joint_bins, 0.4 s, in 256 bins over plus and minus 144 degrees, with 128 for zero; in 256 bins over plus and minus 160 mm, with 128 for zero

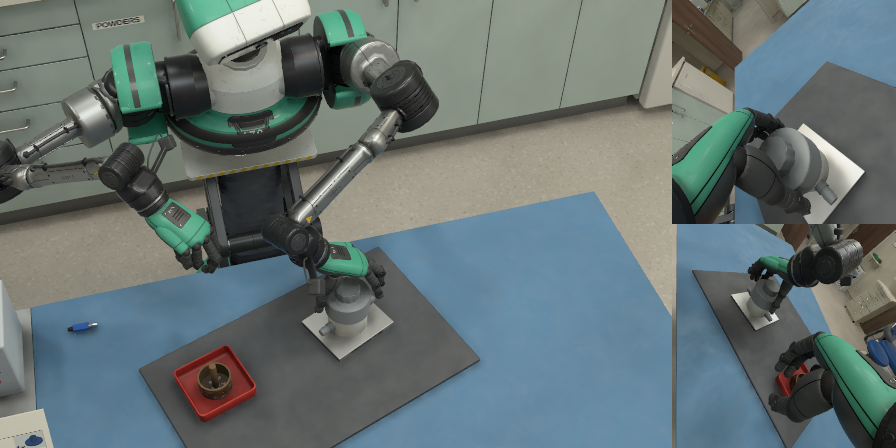R joints 89 67 -53 123 96 -77 6, 449 -157 1029, 1 0 -100, 64 77 1, 28, tips 15 25 125, 24 68 126, 6 68 125, -10 40 66, -21 39 60. L joints 127 10 -118 78 104 -107 153, 535 92 943, 0 -1 -100, 9 -100 1, 96, tips 15 9 124, 21 -103 125, 4 -103 125, -12 -103 122, -28 -102 104. Torso joints 187. Base. Camera 1546 -167 2294, -65 15 -74, 24 97 -1

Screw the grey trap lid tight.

128 128 128 128 128 128 128 74 128 128 128 128 128 128 128 128 128 128 128 128 128 128 128 128 128 128 128 128 128 128 223 128 122 128 128 133 128 128 133 128 128 131 128 128 130 129 128 128 128 128
